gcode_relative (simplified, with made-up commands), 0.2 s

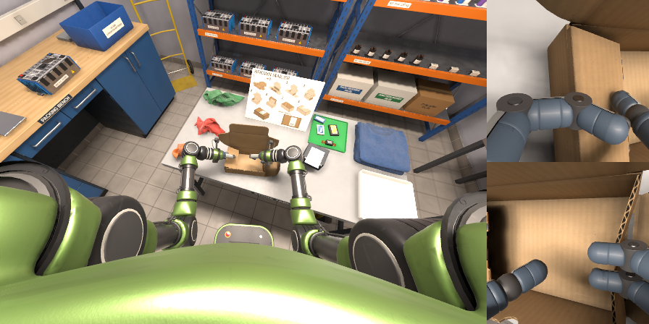R 519 -49 67, 29 38 -88, 7 -92 -38, 30, tips 0 -24 130, 12 23 131, -12 23 130. L 534 128 59, 42 -36 -84, -21 -93 29, 23, tips 0 45 145, 12 22 98, -12 -11 145. Base. Camera 93 5 872, 45 3 -89, 6 -100 0

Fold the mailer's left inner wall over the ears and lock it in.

T1 G91 G1 X-0.3 Y-0.3 Z0.1 A0.0 B0.0 C0.0 S35.0
T2 G91 G1 X0.1 Y-2.1 Z-2.0 A5.8 B-0.9 C3.3 S20.7
T2 M100 (thumb) 0.0 -1.1 0.3
T2 M100 (middle) 0.0 -0.1 2.4
